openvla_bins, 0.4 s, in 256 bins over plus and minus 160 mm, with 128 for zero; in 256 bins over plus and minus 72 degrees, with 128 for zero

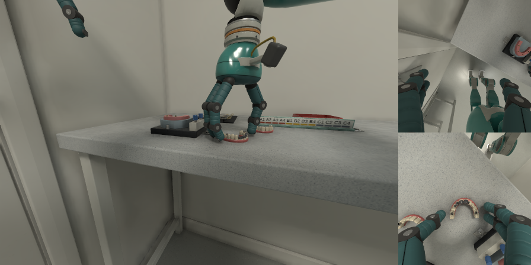R 73 -7 268, 0 97 24, -92 10 -39, 70, tips 0 -44 145, 12 43 147, -12 43 147. L -267 -168 204, 0 97 24, 99 -2 10, 126, tips 0 75 145, 12 -74 147, -12 -74 147. Base. Camera 79, 0 -97 -24

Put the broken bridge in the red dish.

128 131 128 128 128 128 141 128 128 128 128 128 128 128 128 128 128 128 128 128 128 128 255 128 128 128 128 128 128 128 128 128 128 128 128
